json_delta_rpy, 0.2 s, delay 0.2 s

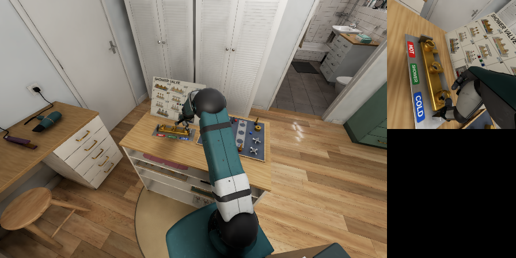R 677 -62 67, -9 -10 -99, 99 4 -9, 14, tips 17 26 107, 17 68 108, 6 43 74. Base. Head -21 46. Camera -9 143 774, 66 -25 -71, -37 -93 -1

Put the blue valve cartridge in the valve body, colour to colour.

{"arm": {"position": {"x": 0.2, "y": -0.5, "z": 28.4}}}
